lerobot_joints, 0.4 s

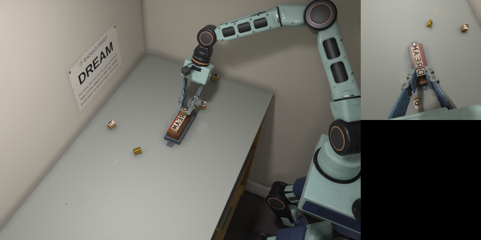R joints 53 52 59 91 -23 55 -87, 580 -33 898, 10 40 -91, 99 1 11, 25. Torso joints 296. Base. Camera 204 816 1916, 27 -59 -76, -90 -43 1
{"j1.pos": 53.0, "j2.pos": 52.3, "j3.pos": 59.3, "j4.pos": 90.6, "j5.pos": -23.2, "j6.pos": 55.3, "j7.pos": -87.2, "grip.pos": 18, "t1.pos": 295.8, "forward.pos": 0.0, "left.pos": 0.0, "turn_left.pos": 0.0}

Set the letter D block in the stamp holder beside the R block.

{"j1.pos": 50.8, "j2.pos": 53.6, "j3.pos": 57.7, "j4.pos": 88.1, "j5.pos": -23.2, "j6.pos": 58.1, "j7.pos": -86.5, "grip.pos": 0, "t1.pos": 295.8, "forward.pos": 0.0, "left.pos": -0.1, "turn_left.pos": 0.0}
